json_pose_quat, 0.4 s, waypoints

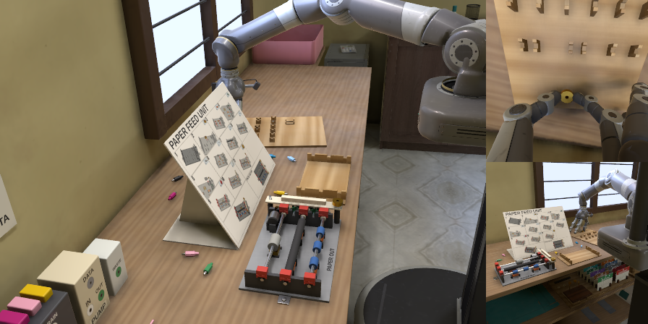R 788 -139 33, 0 0 -100, -29 96 0, 20, tips 0 -23 176, 30 117 163, 0 21 178, -30 116 164. Base. Camera 146 1275 686, 35 -81 -46, -93 -37 -6
{"arm": {"position": [0.788, -0.139, 0.033], "rotation": [0.001, -0.146, 0.989, 0.001], "gripper": 0.020, "thumb": [0.000, -0.023, 0.176], "index": [0.030, 0.117, 0.163], "middle": [0.000, 0.021, 0.178], "ring": [-0.030, 0.116, 0.164]}, "base": [0.000, 0.000, 0.000]}

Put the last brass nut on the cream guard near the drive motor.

{"arm": {"position": [0.788, -0.139, 0.063], "gripper": 0.005, "thumb": [0.000, -0.017, 0.174], "index": [0.030, 0.106, 0.171], "middle": [0.000, 0.013, 0.175], "ring": [-0.030, 0.104, 0.171]}}
